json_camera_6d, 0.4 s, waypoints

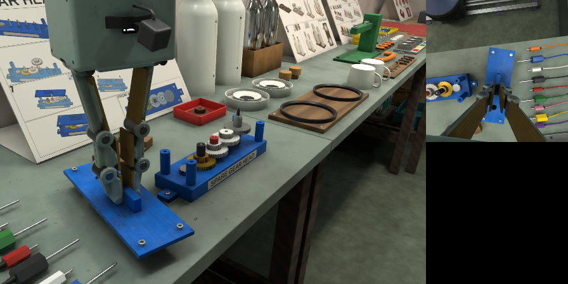R -121 52 515, -5 90 42, -78 23 -59, 11. Base. Camera 331, 4 -91 -42
{"arm": {"position": [-0.121, 0.052, 0.515], "rotation": [0.629, 0.358, -0.690, -0.776, 0.233, -0.587], "gripper": 0.011}, "base": [0.000, 0.000, 0.000]}

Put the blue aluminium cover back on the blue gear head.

{"arm": {"position": [-0.114, -0.018, 0.487], "rotation": [0.602, 0.364, -0.711, -0.797, 0.223, -0.561], "gripper": 0.000}, "base": [0.000, 0.000, 0.000]}
